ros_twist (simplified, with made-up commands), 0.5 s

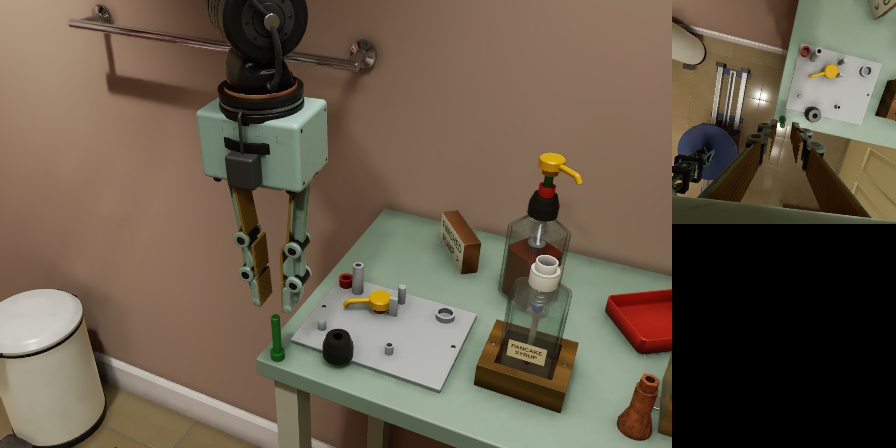R 519 544 109, 1 0 -100, 100 8 1, 28. Camera 872 -13 600, -37 77 -52, 90 43 0

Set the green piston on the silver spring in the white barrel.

twist: {linear: {x: -0.005, y: -0.003, z: -0.001}, angular: {x: 0.00, y: 0.00, z: 0.00}}
gripper: {position: 0.028}
